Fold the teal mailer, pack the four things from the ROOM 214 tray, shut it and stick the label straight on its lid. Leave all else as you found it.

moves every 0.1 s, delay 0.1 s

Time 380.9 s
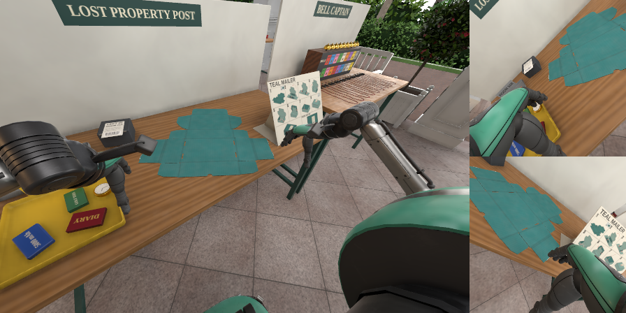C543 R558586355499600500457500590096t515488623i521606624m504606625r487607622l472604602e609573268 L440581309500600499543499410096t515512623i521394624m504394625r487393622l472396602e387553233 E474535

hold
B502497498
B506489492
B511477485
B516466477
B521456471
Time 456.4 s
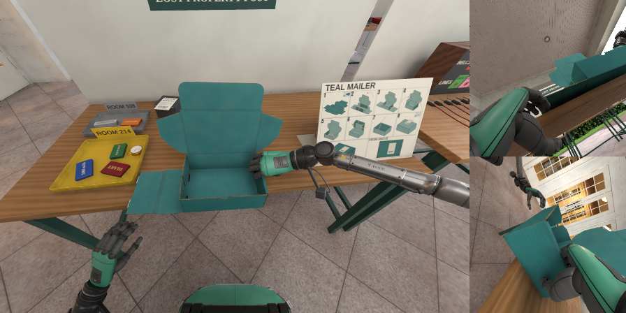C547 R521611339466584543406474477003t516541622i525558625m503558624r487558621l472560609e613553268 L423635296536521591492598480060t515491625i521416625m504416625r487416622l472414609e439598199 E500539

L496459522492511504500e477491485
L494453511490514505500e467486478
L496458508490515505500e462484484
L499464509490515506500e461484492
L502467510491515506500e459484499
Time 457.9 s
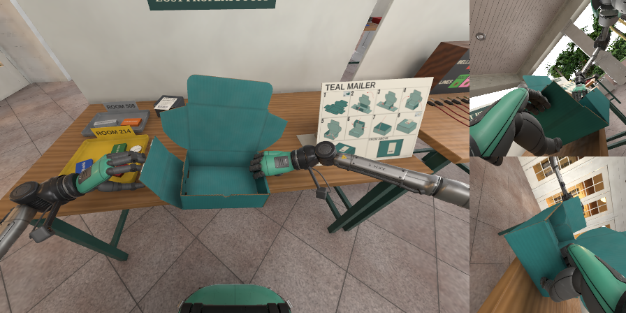C547 R521611339466583543406473477003t516540622i525558625m503558624r487558621l472559609e612554267 L440589318575556534445582485060t515491625i521417625m504415625r487416622l472414609e392582219 E500539

L538495517509513507500
L534499516509510511500i500497501e498496533
L530503513508506515500
L525507511507503517500
L519511510507501518500
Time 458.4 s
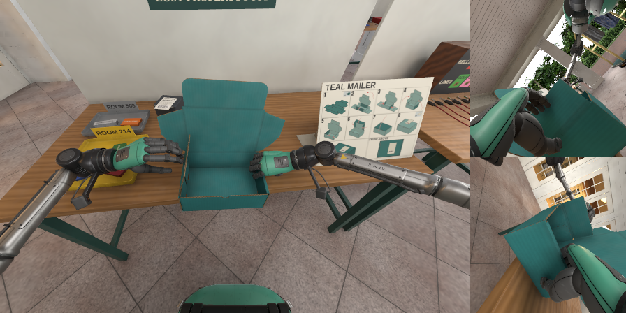C547 R521611339466583543406474477003t516541622i525558625m503558624r487558621l472559609e612553267 L458587325572563528432573510061t515491625i521415626m504415625r487416622l472414609e392582238 E500539

L514514509507499518500
L510519508506496518500i500500499
L507519506505495515500
L504512504503496509500i500502499
L501505503i500503500
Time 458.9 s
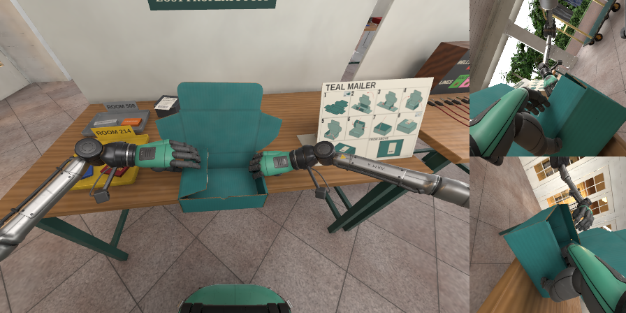C547 R521611339467584543406474477003t516541622i525558625m503558624r487559621l472560609e612553268 L465595329549579537413547515062t515491625i521413625m504415625r487416622l472414609e390578242 E500539

hold
Li500503500
R500512499498499500500 L500506502499499502500t500497500i500505500m500504500r500504500l500503500
R500512499499499498500 L498521503499495507500t500491500i500511500m500510500r500510500l500509500
R500512499499499497500 L497531504499492513500t500494500i500513500m500512500r500511500l500511500
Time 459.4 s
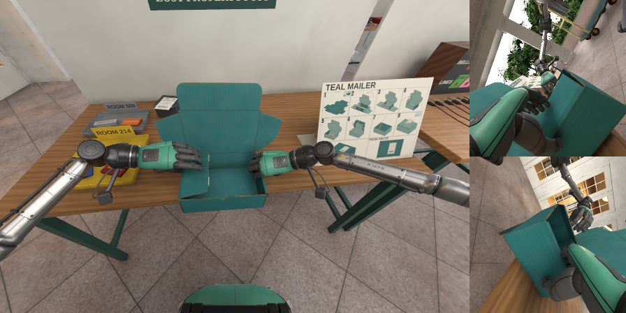C547 R521611339467584543406475477003t516541622i525558625m503558624r487559621l472561609e612553268 L465596329545580539411544513060t515490625i521414625m504416625r487416622l472415610e389577242 E500539

R500512499499499497500 L499527503500492515500t500494499i500504500m501500499r500502500l500502500
L501517503501493515500
R501512500499499500500 L502512503501493515500t501493499i500504500m501500500r500499500l500500499
L501511503501493514500t501495500i500507500m500503500r500505500l500505499
L500511503501494511500t500495500i500505500r500505500
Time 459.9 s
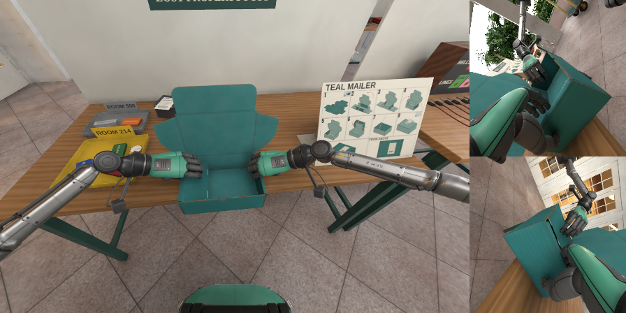C547 R520611339471585544405480477003t516541622i525558625m503558624r487559621l472561609e612551269 L463607330519588544402520501046t515482624i521421625m505421625r487423622l472421609e387574242 E500539

L500510503501496509500t500495500i500504500m499503500r500504500l500503500
L500510503501497507500t500495500r500503500l500503500
L499508502501498505500i500504500m500503500
L499507502t501494499i500505500m500503500r500503500l500503500
Lt501493499i500506500m500504500r500503500
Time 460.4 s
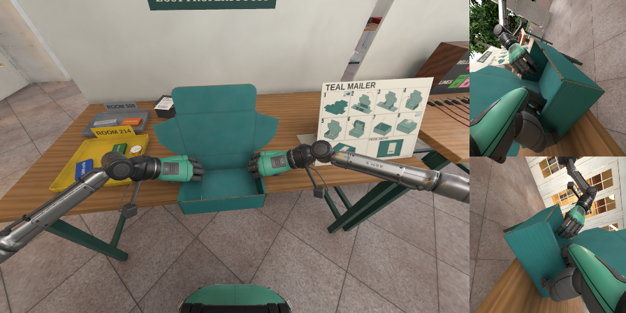C547 R520611339471585544405480477003t516541622i525558625m503558624r487559621l472561609e612551269 L462611331502588547400506494036t515477624i521426625m504427625r487430622l472428609e387574244 E500539

L500504502t501492498i500506499r500503500l500503500
Lt501491498i500506499m500503500
Lt502489498i500506499m500503500r500502500l500503500
Lt502491498
Lt501495500i500503500
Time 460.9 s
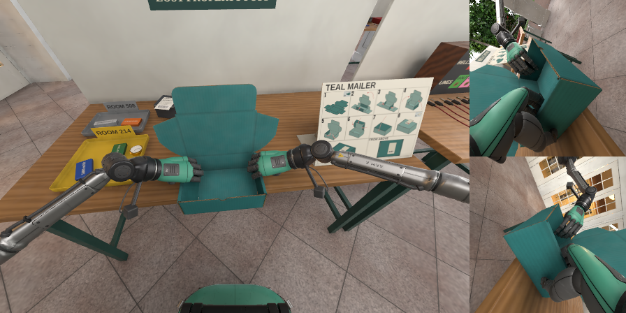C547 R520611339471585544405480477003t516541622i525558625m503558624r487559621l472561609e612551269 L462612331501588547400505494028t514474623i521430625m504432625r488434622l472432609e387574243 E500539

Lt501498500i500501500m500499500
L501502502500500500500t502491498i500504499m500500499
L500504502500499501500t503483496i500508498m500503499
R501511499 L499505502t503481495i500510498m500504499r500501500
L499504502499502498500t503482495i499510498m500504499r500502500l500502500
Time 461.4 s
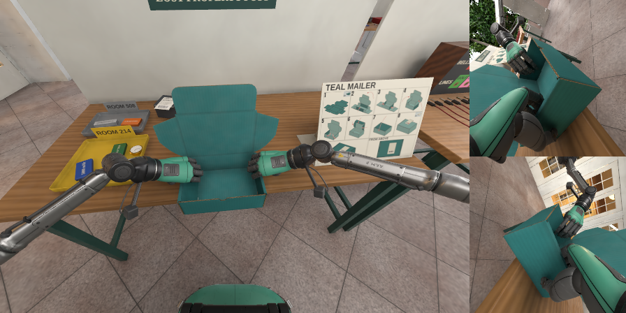C547 R520611339471585544405480477003t516541622i525558625m503558624r487559621l472561609e612551269 L461612331500588548400504493025t515472623i521431625m504433624r488434622l472433609e387574243 E500539

L498503501499504494500t503482495i499509498m500504500r500503500
L497502501500505491500t503482494i499511497m500504499l500502500
L496502500500505490500t504482494i500513497m501505499r500502500l500502500
L496502500500506489500t504481494i500514496m501507498r500502500
L496501501501506489500i499515495m501508497r500505498
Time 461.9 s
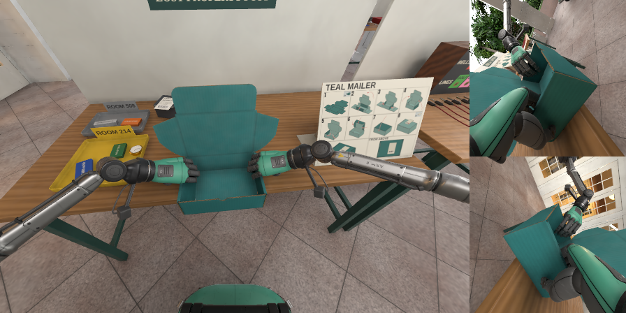C547 R520611339471585544405480477003t516541622i525558625m503558624r487559621l472561609e612551269 L460613331511587548401514499018t514467622i521433625m504435625r487437622l472435609e385572241 E500539

L495501501501505490500t504481494i499517495m500509497l500501500
L495500501500504491500t504481493i499518494m500510496r501506498e501502496
L496500501
L497500502500501498500t504480492i500520493m501512495r501507498l501501500
hold
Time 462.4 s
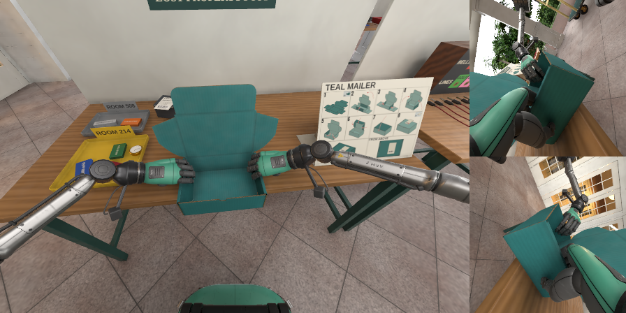C547 R520611339471585544405480477003t516541622i525558625m503558624r487559621l472561609e612551269 L459613330528584547404528506013t515463621i521434625m504436625r488437622l472436609e385573238 E500539

L498500502500500499500t504480492m500511495l501502500
Lt504479491i498518493m500511495r500506498l500502500
Lt504478490i498518493m500511495r500506498
Lt504477490i499519493m500511495r501507498l500503499
Lt504476489m500511495
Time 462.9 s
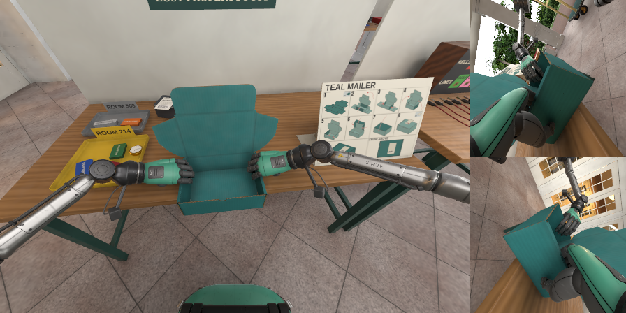C547 R520611339471585544405480477003t516541622i525558625m503558624r487559621l472561609e612551269 L458613330528584547404528507008t515461621i521438624m504438624r487439622l472437609e385573238 E500539

Lt505474488i499519493m501511495
L499500502500499501500t505475489i498517494m501510496r500505498
L502500502499497505500t504482493i499512495m501507497r500504499l501502500
L503501502499495508500t503490497i500508497m500505498
L504501503499494510500t502495499i500505499m500503499r500503499
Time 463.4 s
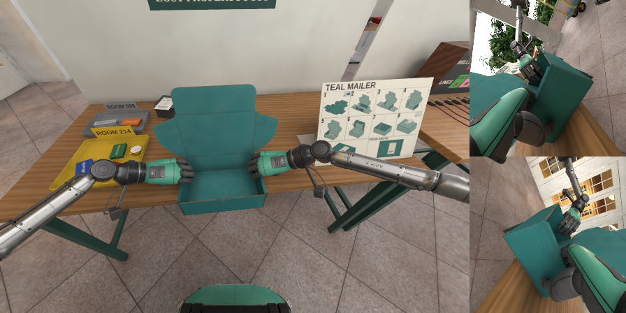C547 R520611339471585544405480477003t516541622i525558625m503558624r487559621l472561609e612551269 L458613330523585547403523505005t515461622i520441624m504441624r488440621l472438609e385572239 E500539

L504502502499494510500t502497500i500502500l500501500
L503503503499494510500t502498500i500501500m500502499l500499500
L502503503499495508500t501498500i500499500m500501500r500501500
L501503503499497504500t501497499i500501500m500502500r500500501
hold
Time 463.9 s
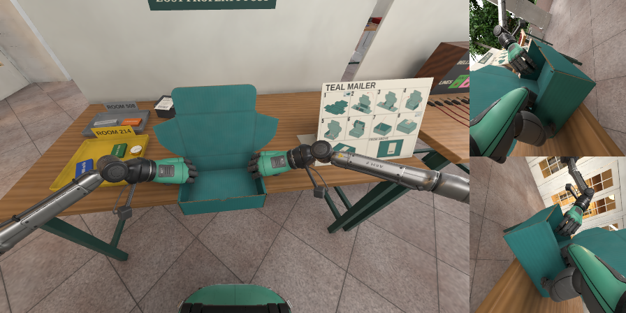C547 R520611339471585544405480477003t516541622i525558625m503558624r487559621l472561609e612551269 L459613331503588548400506495008t516464623i521441624m504442623r488442621l473438609e384570243 E500539

Lt500497499i500501500r500501500l500499500
Lt500498500r500502499
Lt500490497i500504499m500503499r500503499
Lt502476490i499512496m500507497r501504498
R501510499 L499502501499501499500t505463480i499519492m501511495r501506498l500501500
L498502501500503496500t505463479i499519491m501511494
L497501501500504493500i499519491m501512494
